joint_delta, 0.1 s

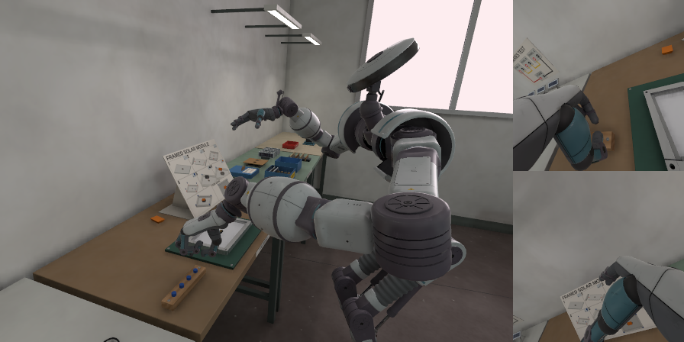R joints 24 65 30 138 -115 61 -80, 609 -338 1165, 49 76 -43, 82 -57 -9, 119, tips 21 -14 152, 30 130 154, 6 130 155. L joints 108 68 -92 119 39 -63 73, 718 311 861, 9 1 -100, -99 -12 -9, 8, tips 24 -38 132, 26 -78 134, 9 -54 92. Torso joints 396. Camera 549 1076 1385, 0 -95 -30, -100 -1 4

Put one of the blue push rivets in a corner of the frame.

R500500499500499500500500 L505503488494489479537498t500500501i500500501m500500500
